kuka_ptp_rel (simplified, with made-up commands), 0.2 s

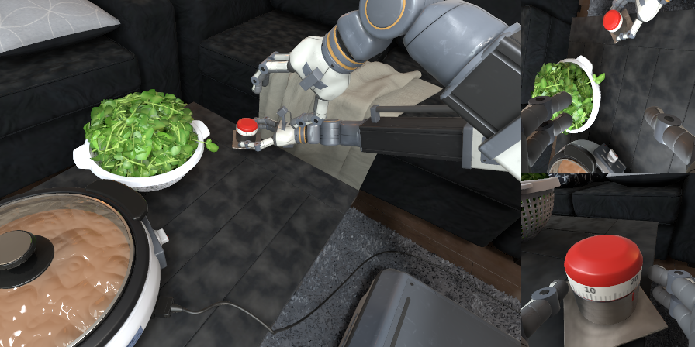R joints 8 61 200 104 -28 -26, 806 -161 22, 88 34 -32, 36 -93 -1, 81, tips 0 -48 145, 12 47 146, -12 53 147. L joints -13 103 39 0 -68 19, 621 32 303, 56 -14 -82, -83 -13 -54, 72, tips 0 45 145, 12 -44 146, -12 -43 146. Torso joints 338. Camera 410 446 585, 34 -62 -70, -81 -57 12

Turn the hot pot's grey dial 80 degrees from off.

R: PTP_REL {A1 0.45, A2 0.24, A3 -8.8, A4 -0.63, A5 -0.57, A6 0.35}
R: GRIP(78.2)
R: SET_middle({middle_x 0.0, middle_y -2.3, middle_z 0.0})
L: GRIP(71.9)
